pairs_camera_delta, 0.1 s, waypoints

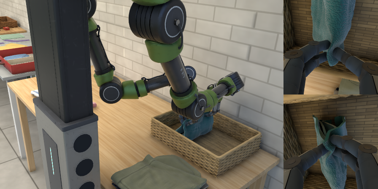R 334 92 1419, -15 82 54, 60 51 -61, 0, tips 0 -9 143, 12 7 145, -12 7 146. L 210 130 1327, -15 82 54, 60 51 -61, 3, tips 0 11 144, 12 -9 146, -12 -8 146. Base. Camera 777, 2 -91 -41

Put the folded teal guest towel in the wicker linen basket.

R: position x=+8 y=+11 z=-6 rotation rx=+1.9 ry=-0.5 rz=+1.5 thumb thumb_x=+0 thumb_y=+23 thumb_z=-13 index index_x=+0 index_y=-17 index_z=-8 middle middle_x=+0 middle_y=-20 middle_z=-11 | L: position x=+8 y=+10 z=-6 rotation rx=+2.0 ry=-0.5 rz=+1.3 grip=-2 thumb thumb_x=+0 thumb_y=-24 thumb_z=-13 index index_x=+0 index_y=+21 index_z=-11 middle middle_x=+0 middle_y=+21 middle_z=-11 | base forward=+0 left=+0 turn_left=+0.0
